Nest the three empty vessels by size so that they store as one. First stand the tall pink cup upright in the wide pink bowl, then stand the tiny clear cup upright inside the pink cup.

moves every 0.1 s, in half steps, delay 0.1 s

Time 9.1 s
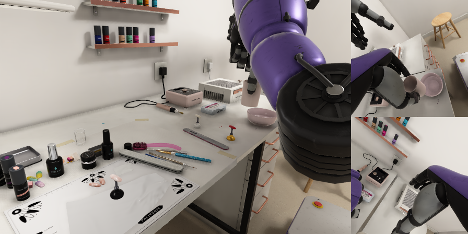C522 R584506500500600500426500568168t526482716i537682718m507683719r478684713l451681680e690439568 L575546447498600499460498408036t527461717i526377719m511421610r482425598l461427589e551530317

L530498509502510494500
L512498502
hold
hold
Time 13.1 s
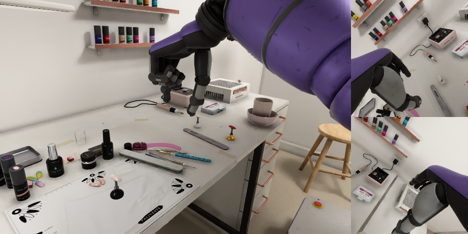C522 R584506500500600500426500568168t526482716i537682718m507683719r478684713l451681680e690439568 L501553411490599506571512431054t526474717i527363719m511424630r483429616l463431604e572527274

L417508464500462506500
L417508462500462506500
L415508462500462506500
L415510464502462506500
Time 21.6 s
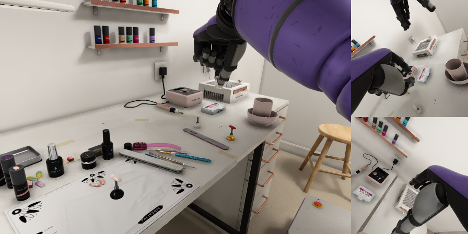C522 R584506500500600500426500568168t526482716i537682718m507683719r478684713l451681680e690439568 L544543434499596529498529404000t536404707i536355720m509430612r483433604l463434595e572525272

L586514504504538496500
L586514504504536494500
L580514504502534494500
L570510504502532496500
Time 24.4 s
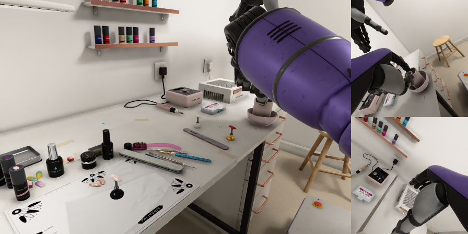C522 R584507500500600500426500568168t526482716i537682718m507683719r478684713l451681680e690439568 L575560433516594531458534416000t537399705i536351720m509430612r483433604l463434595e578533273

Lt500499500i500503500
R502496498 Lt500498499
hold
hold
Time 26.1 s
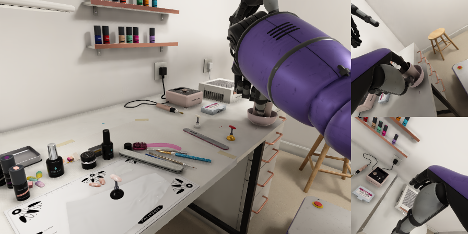C522 R584506501500600500426500568168t526482716i537682718m507683719r478684713l451681680e690439568 L575569433510597521456523413000t537400705i537348719m509430612r483433604l463434595e574532276

Li499497500
L500500498i500497500
hold
Li500498500
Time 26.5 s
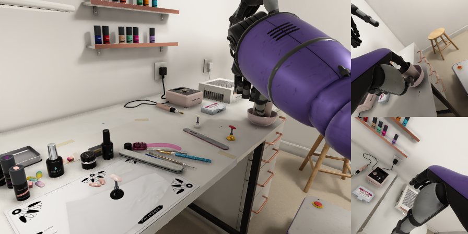C522 R584506501500600500426500568168t526482716i537682718m507683719r478684713l451681680e690439568 L575569433510597521456523413000t536400705i536344719m509430612r483433604l463434595e575532276

Li500498500
hold
Ll501500500
Lr499501499
hold
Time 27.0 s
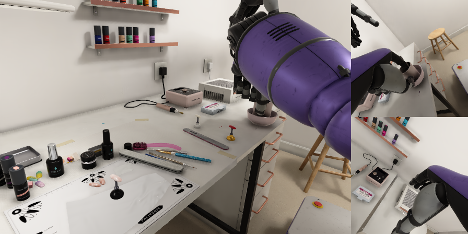C522 R584506501500600500426500568168t526482716i537682718m507683719r478684713l451681680e690439568 L575569433510597521456523413000t536400705i536342719m509430612r483434604l464434595e575532276

Ll502499500
L502496498r500500499
L502486496
L500470494
L500454496l502499501
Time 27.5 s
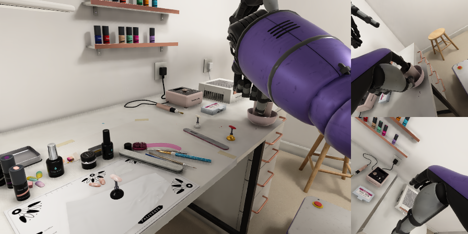C522 R584506501500600500426500568168t526482716i537682718m507683719r478684713l451681680e690439568 L575566432510597521456523413000t536400705i536342719m509430612r483434603l464433595e574531276

L500442498
L500434500
L500434504498500500500e465498545
L500444518494500502500l502500500e464526581
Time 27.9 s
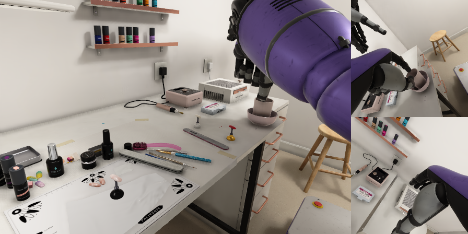C522 R584506500500600500426500568168t526482716i537682718m507683719r478684713l451681680e690439568 L574552433510597520456523413000t536400705i536342719m509430612r483433603l464433595e568527279

L499454534490500504500e463552619
L497458542486500506500e463556643
L497458546486500506500e462544651
L499460550486500506500e455516637
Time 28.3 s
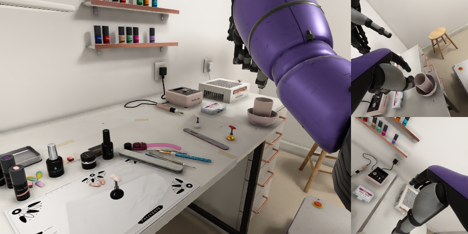C522 R584506501500600500426500568168t526482716i537682718m507683719r478684713l451681680e690439568 L573543441506599511455512411000t536400705i536342719m509430612r483434603l465433595e561536304

L499466550486500508500e451492621
L495466548490500508500
L497472542492500506500
L501480524496500504500
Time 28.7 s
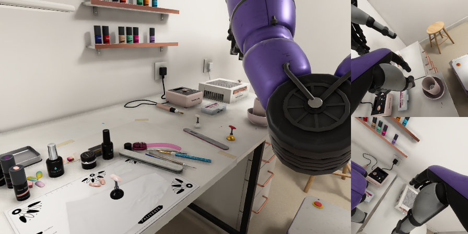C522 R584507501500600500426500568168t526482716i537682718m507683719r478684713l451681680e690439568 L572537450501600499455500411000t536400705i536342719m509430612r483434603l465433595e551532326

L502490508
hold
hold
hold
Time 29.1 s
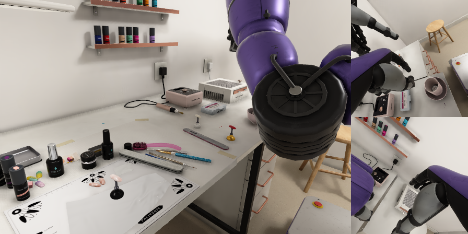C522 R584506500500600500426500568168t526482716i537682718m507683719r478684713l451681680e690439568 L572536452500600499455499411000t536400705i536342719m509430612r483434603l465433595e550531328

L502500500
hold
L502502500
hold
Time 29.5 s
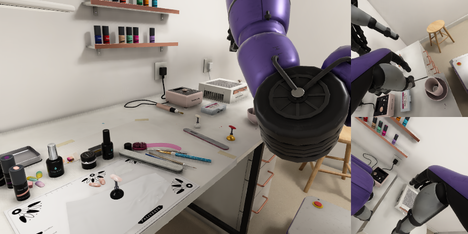C522 R584506501500600500426500568168t526482716i537682718m507683719r478684713l451681680e690439568 L572536452500600500455500411000t536400705i536342719m509430612r483434603l465433595e550531328

hold
hold
hold
hold
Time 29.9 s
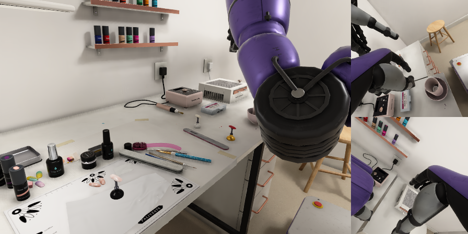C522 R584506500500600500426500568168t526482716i537682718m507683719r478684713l451681680e690439568 L572536452500600500455500411000t536400705i536342719m509430612r483434603l465433595e550531328

hold
hold
hold
hold
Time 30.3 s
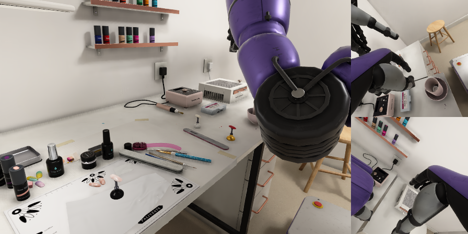C522 R584506501500600500426500568168t526482716i537682718m507683719r478684713l451681680e690439568 L572536452500600500455500411000t536400705i536342719m509430612r483434603l465433595e550531328

done
